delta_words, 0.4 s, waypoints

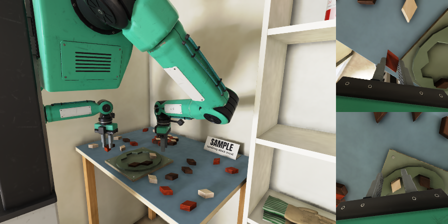R -19 375 885, 1 100 1, -23 1 -97, 42. L -322 378 919, 0 100 0, 96 0 -28, 28. Camera 452, 0 21 98, 100 0 0

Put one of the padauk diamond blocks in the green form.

R right 97 down 21 near 20 ccw 1 L right 73 up 2 near 42 cw 19 close 27
